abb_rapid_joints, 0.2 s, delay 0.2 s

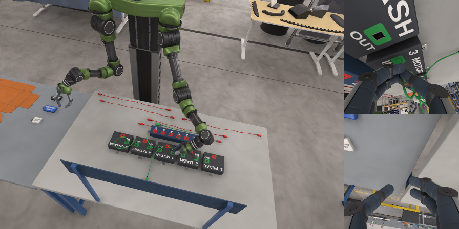R joints 25 -11 129 -19 -61 -121, 487 -408 107, 59 1 -81, -27 94 -19, 27, tips 0 -23 146, 12 21 147, -12 21 146. L joints 36 40 54 62 -92 134, 622 414 83, -8 -60 -79, 89 -40 21, 0, tips 0 6 145, 12 -3 145, -12 -10 149. Torso joints 638. Base. Camera 1241 442 1203, -63 -7 -78, -22 97 8
T_ROB_R: MoveAbsJ [24.9,-10.9,129.5,-19.0,-61.3,-120.9], vmax, fine, tool0;
T_ROB_R: g_MoveTo 26.8;
T_ROB_R: Set_thumb [0.0,-22.7,145.6];
T_ROB_R: Set_index [11.5,21.0,146.7];
T_ROB_R: Set_middle [-11.5,21.4,146.2];
T_ROB_L: MoveAbsJ [35.7,39.9,54.3,62.0,-92.2,134.1], vmax, fine, tool0;
T_ROB_L: g_MoveTo 0.0;
T_ROB_L: Set_thumb [0.0,6.2,144.7];
T_ROB_L: Set_index [11.5,-3.1,144.5];
T_ROB_L: Set_middle [-11.5,-10.3,148.5];
Set_torso [637.5];
Set_base [0.0,0.0,0.0];

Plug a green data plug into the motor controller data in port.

T_ROB_R: MoveAbsJ [24.5,-9.6,129.0,-18.4,-61.0,-121.3], vmax, fine, tool0;
T_ROB_R: g_MoveTo 26.9;
T_ROB_R: Set_thumb [0.0,-23.1,145.4];
T_ROB_R: Set_index [11.5,20.7,147.1];
T_ROB_R: Set_middle [-11.5,21.4,146.3];
T_ROB_L: MoveAbsJ [35.9,39.8,56.9,61.6,-93.3,135.6], vmax, fine, tool0;
T_ROB_L: g_MoveTo 23.3;
T_ROB_L: Set_thumb [0.0,22.5,145.6];
T_ROB_L: Set_index [11.5,-20.7,146.8];
T_ROB_L: Set_middle [-11.5,-20.9,146.5];
Set_base [0.1,0.1,0.0];
